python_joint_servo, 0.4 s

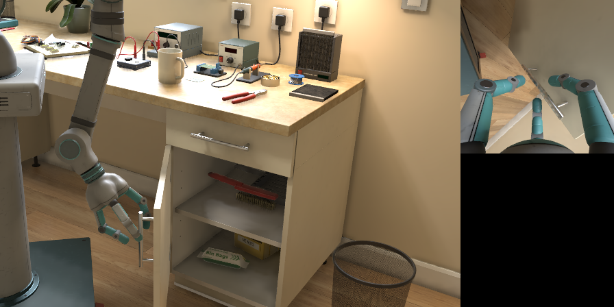R joints -13 51 52 94 27 -51 14, 365 -81 482, 53 -23 -82, 75 -33 58, 54, tips 0 -38 179, 32 18 179, -32 18 179. Camera 233 -1440 1267, 25 89 -37, 97 -25 5
arm.servo_j([-0.234, 0.893, 0.912, 1.649, 0.464, -0.882, 0.248])
arm.gripper.move(0.054)
arm.move_thumb(0.000, -0.038, 0.179)
arm.move_index(0.032, 0.018, 0.179)
arm.move_middle(-0.032, 0.018, 0.179)

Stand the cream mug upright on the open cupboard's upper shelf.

arm.servo_j([-0.419, 0.704, 0.822, 1.887, 0.523, -0.694, 0.306])
arm.gripper.move(0.119)
arm.move_thumb(0.000, -0.069, 0.179)
arm.move_index(0.061, 0.035, 0.179)
arm.move_middle(-0.060, 0.035, 0.179)
